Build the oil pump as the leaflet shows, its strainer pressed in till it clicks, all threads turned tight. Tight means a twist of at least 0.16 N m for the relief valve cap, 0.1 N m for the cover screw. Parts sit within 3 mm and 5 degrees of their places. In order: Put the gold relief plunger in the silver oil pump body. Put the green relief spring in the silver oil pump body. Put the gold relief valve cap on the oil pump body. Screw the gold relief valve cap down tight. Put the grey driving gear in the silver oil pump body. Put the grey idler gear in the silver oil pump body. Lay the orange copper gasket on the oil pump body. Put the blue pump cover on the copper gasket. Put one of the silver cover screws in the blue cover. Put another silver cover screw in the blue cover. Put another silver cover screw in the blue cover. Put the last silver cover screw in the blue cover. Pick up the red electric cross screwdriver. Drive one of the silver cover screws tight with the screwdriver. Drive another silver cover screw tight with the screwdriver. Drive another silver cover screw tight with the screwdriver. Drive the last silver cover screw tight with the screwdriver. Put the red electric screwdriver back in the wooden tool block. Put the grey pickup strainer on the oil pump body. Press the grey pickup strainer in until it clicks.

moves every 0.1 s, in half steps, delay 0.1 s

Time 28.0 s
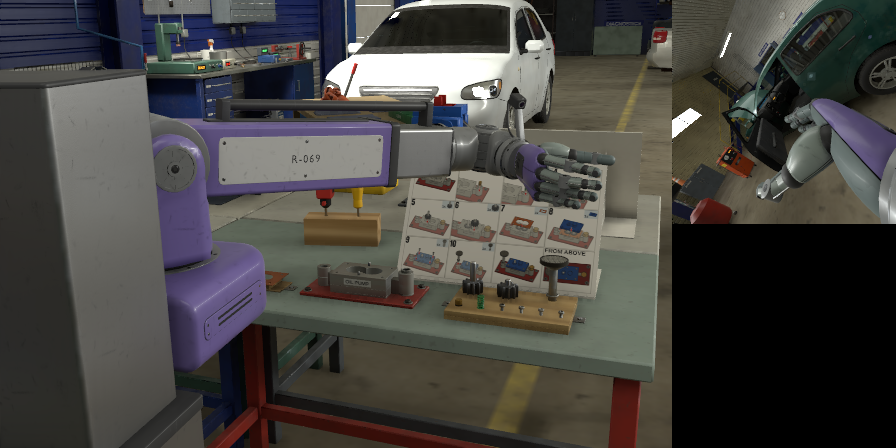C515 R592550513589506454454503411093t515490622i521603619m504605623r487605619l472601598e540547548

hold
B504503500
B513510500
R498498503 B526520500
B537528500
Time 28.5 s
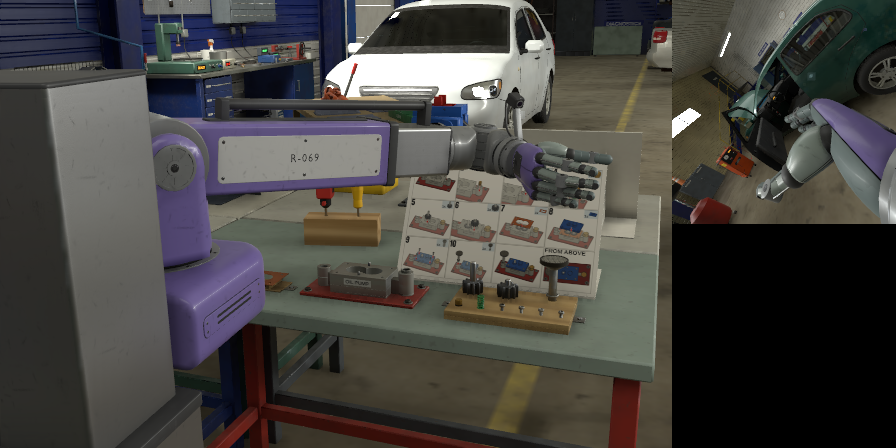C515 R592550516589506454454503411093t515490622i521603619m504605623r487605619l472602598e539547550

B544533500
B545535500
B543534500
B536528500
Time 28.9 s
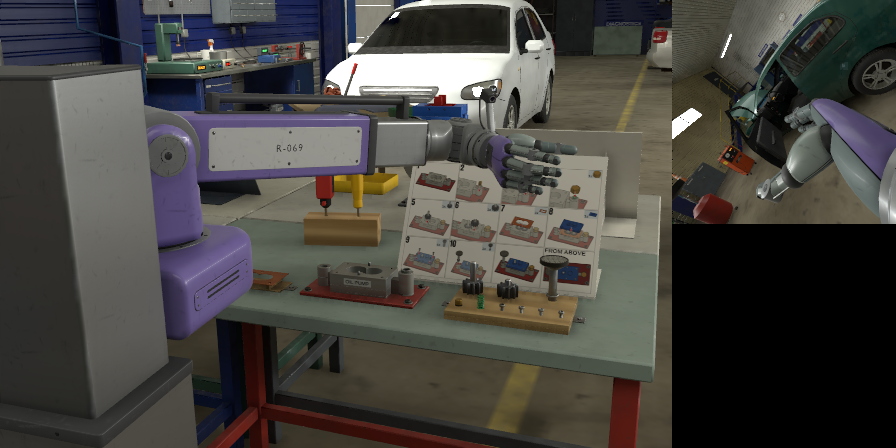C515 R585550539589506454454503411093t515490622i521603619m504605623r487605619l472601598e533547570

B526520500
R502500494 B513509500
hold
hold
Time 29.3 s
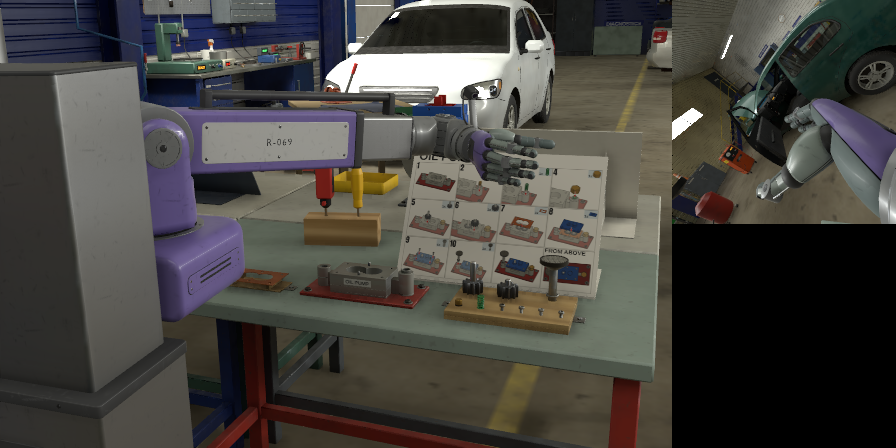C515 R581549550589506454454503411093t515490622i521603619m504605623r487605619l472601598e528547584

hold
hold
hold
hold
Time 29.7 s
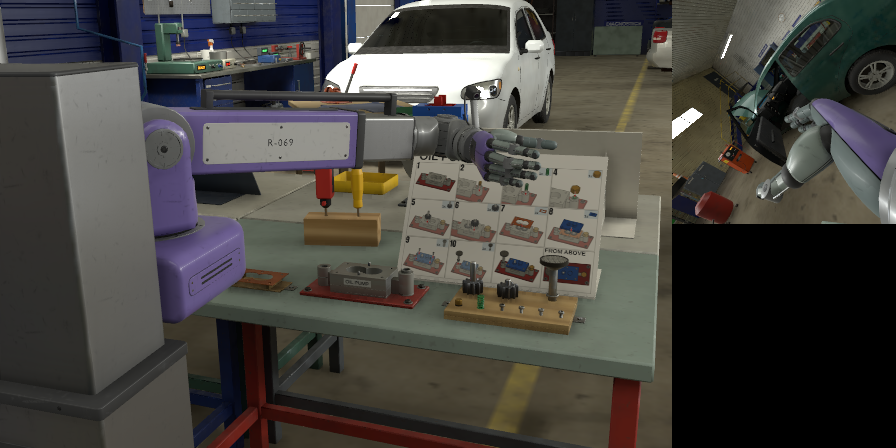C515 R581550549589506454454503411093t515490622i521603619m504605623r487605619l472602598e528547584

hold
Ri499500500m500497500
Ri498500500m500484501r500487503l500496502
Ri496500500m500453490r500461499l501477507
Ri495500500m501443474r502436478l506450499
Rm503451465r503443462l509441480
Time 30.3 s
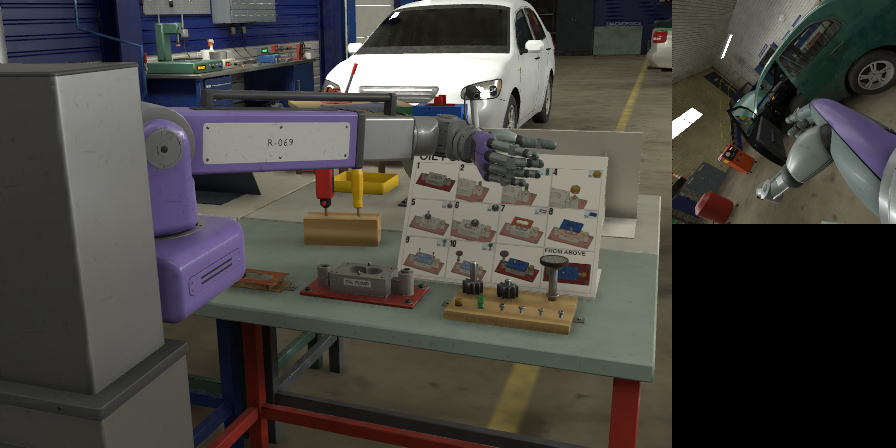C515 R581550549589506454454503411084t515490622i518603619m504574621r487580622l472588604e528547584

Rr503465461l508455468
Rm501490486r501488480l505479474
Rm500497495r501497494l503494486
Rt500501500i500499500r501499495l502498493
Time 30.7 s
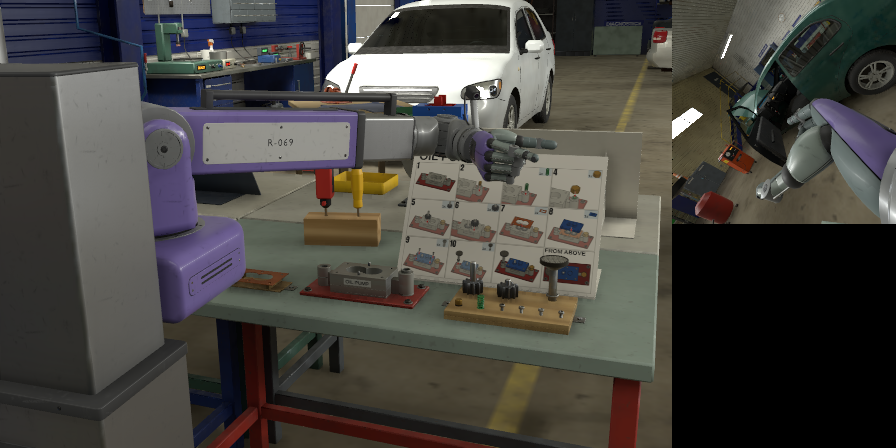C515 R581550549589506454454503411065t515490622i516603619m506537589r490532583l480534576e528547584

R511496502495492504500t500505500i500496501
R526492508490482508500t500508500i500493502m500500499
R539490514485474512500t500510500i500491503
R543490519481470514500t500511500
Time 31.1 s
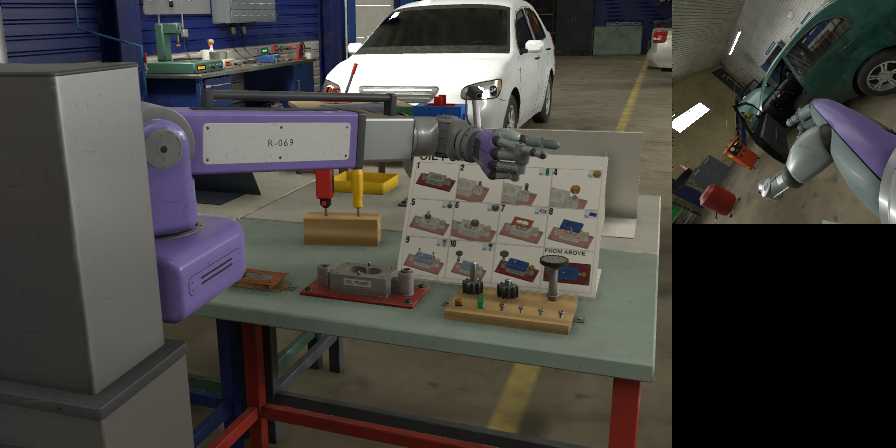C515 R585549550591507460460498408056t515496622i516598620m506537587r492532579l482532571e528547583

R542490524478466514500t500511500i500494501
R540490527475466515500t500511500i500494501
R537492530474466516500t500510500i500492501
R535492531473468515500t500507500i499492501
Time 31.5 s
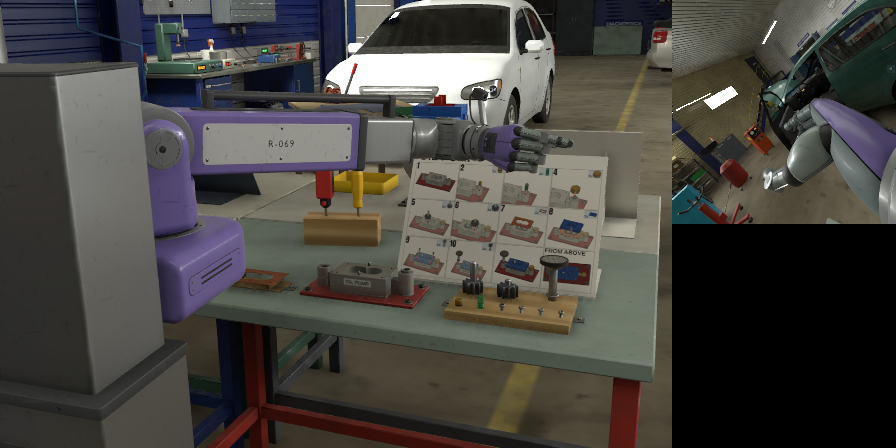C515 R593547556597512479481481404039t515509622i516590622m506537587r492532578l482532570e528547580

R531494533473468515500t500505500i499491501
R528496534472468512500t500504500i500490501
R526498537471468514500t500504500i500489500
R523498537469468513500t500505500
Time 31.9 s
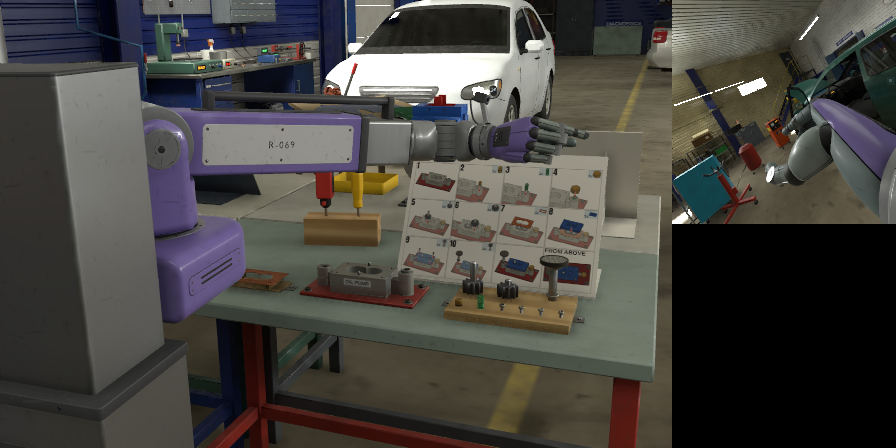C515 R599547563598519496503463407026t515516622i515578623m506537587r492532578l482532570e527548578

R517500538469470513500t500506500
R515502539469470513500t500506500i500495500
R513504538468472512500t500506500
R510506538468470512500t501506498i501490499m500499499r500500499
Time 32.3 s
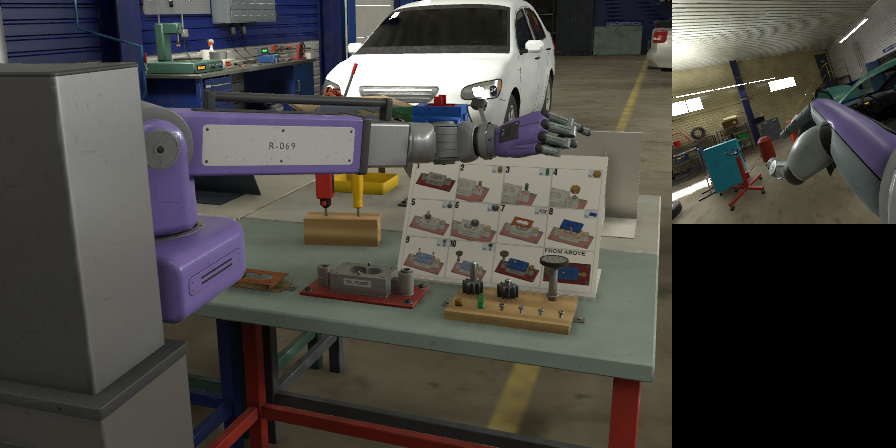C515 R603548571595528510524447419016t515522622i515571623m506537587r492532578l482532570e526548575

R506508538467472509500t500500499i500499500m500499500
R503510538467472509500t500501500m500500501
R501514537467472509500t500512497i501489497m500500499r500499498l501500499
R499516538467472509500t500499501i500501500m500501500r500499500l501500500
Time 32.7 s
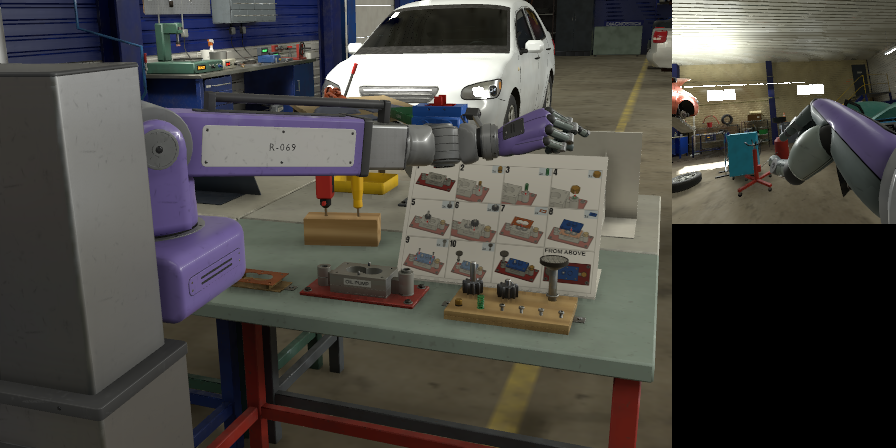C515 R604550578591537519541433437011t515525621i515567623m506536587r492532578l482532570e525549572

R495518535467472509500t500499500i500502500
R494518534467474509500t500495502i499508502l500500501
R492520533466474508500
R489522534466472508500
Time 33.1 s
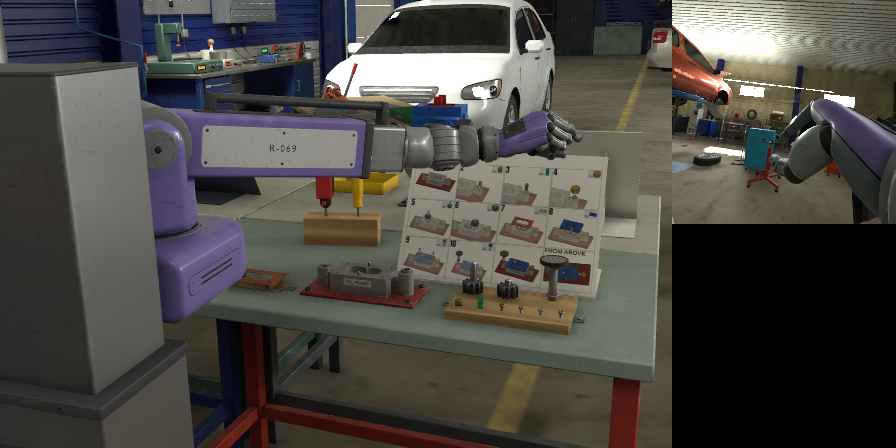C515 R603554586584548525554425461010t515527622i515568623m506537587r492531578l482532570e524549569

R486524531467472506500r500500499
R484524530467474506500
R481526528465474505500
R480528525465472505500
